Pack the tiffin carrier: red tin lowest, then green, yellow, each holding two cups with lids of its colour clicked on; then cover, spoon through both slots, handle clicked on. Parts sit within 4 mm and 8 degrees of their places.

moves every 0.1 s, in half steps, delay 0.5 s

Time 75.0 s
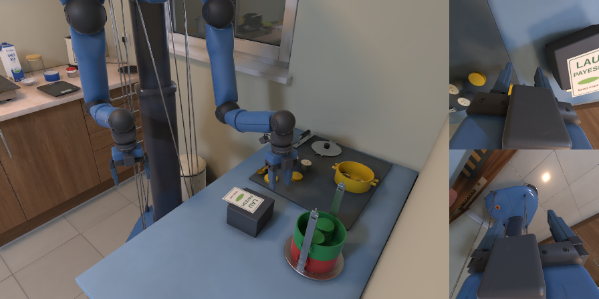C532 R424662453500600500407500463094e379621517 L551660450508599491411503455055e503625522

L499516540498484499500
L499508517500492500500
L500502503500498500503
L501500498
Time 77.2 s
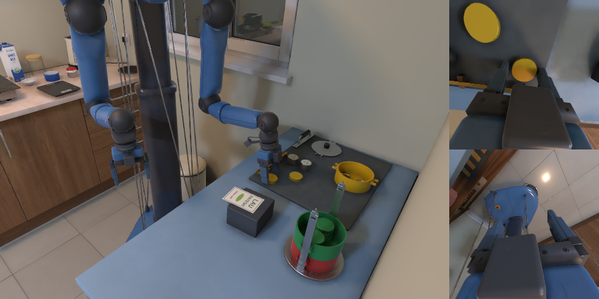C532 R424662453500600500407500463094e379621517 L550675476513598488434500425063e488625541

L500484500
L502468501
L510450510
L521438522
L539444541
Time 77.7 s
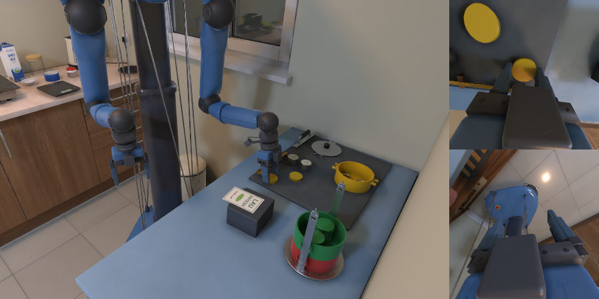C532 R424662453500600500407500463094e379621517 L550675476513598488434500425050e488625541

L555460559
L565476570
L568490572
L566498571
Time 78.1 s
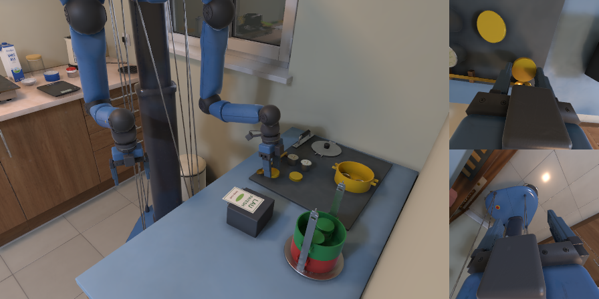C532 R424662453500600500407500463094e379621517 L552665479513598488434500425050e488625540

L561500564
L545500549
L529500531
L514502514
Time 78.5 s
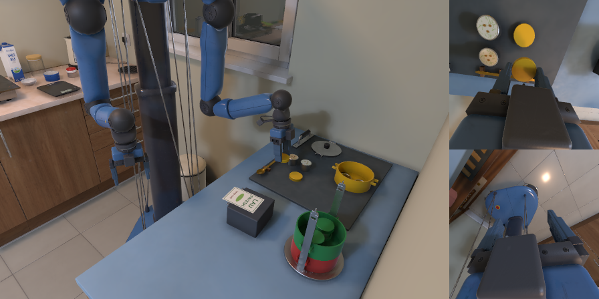C532 R424662453500600500407500463094e379621517 L565659493513598487434499425050e490625536

L503502505
hold
L500498500
L500500500
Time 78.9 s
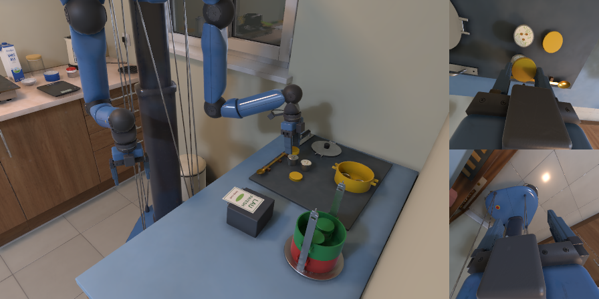C532 R424662453500600500407500463094e379621517 L575659504513598488434499425050e495625533

L501512498
L501524498
L500530500
L500532500
L500532500
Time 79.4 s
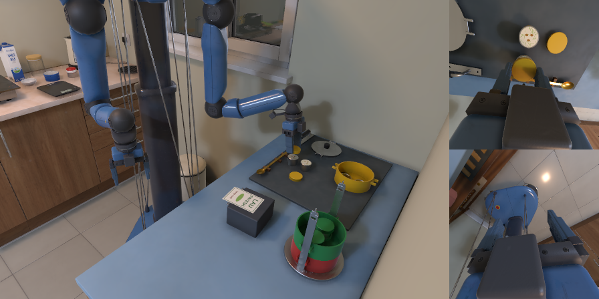C532 R424662453500600500407500463094e379621517 L576659505513598488434500425050e495625533

L500528500
L500524500
L501522498
L501524498
